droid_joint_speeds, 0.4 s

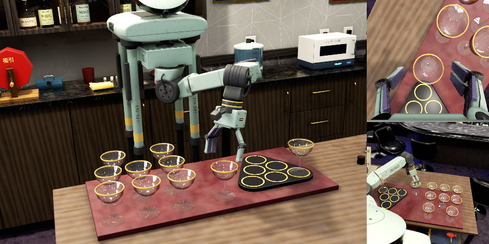R joints -47 105 82 81 69 86 25, 821 -6 168, 12 -23 -97, -88 -47 0, 101. Torso joints 618. Base. Camera 1957 -477 714, -90 27 -33, 30 95 -5

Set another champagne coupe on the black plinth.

[-0.02, -0.08, 0.07, 0.09, 0.07, -0.10, -0.03, 0.16, 0.000, 0.000, 0.000, 0.000]
